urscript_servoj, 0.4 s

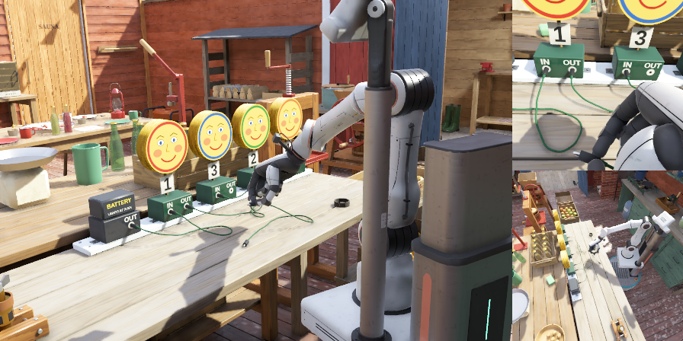R joints 4 -13 131 35 43 -36, 513 122 89, -8 48 -87, 100 1 -8, 0, tips 24 51 154, 26 77 157, 9 64 89, -14 61 79, -31 59 72. Torso joints 353. Base. Camera -825 866 609, 84 -47 -26, -50 -87 -3
servoj([0.0662, -0.2259, 2.2866, 0.6092, 0.7427, -0.6346])
rq_move(255)
set_thumb([0.024, 0.051, 0.154])
set_index([0.026, 0.077, 0.157])
set_middle([0.009, 0.064, 0.089])
set_ring([-0.014, 0.061, 0.079])
set_little([-0.031, 0.059, 0.072])
set_torso([0.353])
set_base([0.000, 0.000, 0.0000])

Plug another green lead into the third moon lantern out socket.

servoj([0.0034, -0.1823, 2.2364, 0.3465, 0.5172, -0.0108])
set_thumb([0.025, 0.061, 0.150])
set_index([0.028, 0.067, 0.152])
set_ring([-0.014, 0.061, 0.080])
set_base([0.000, 0.000, 0.0003])
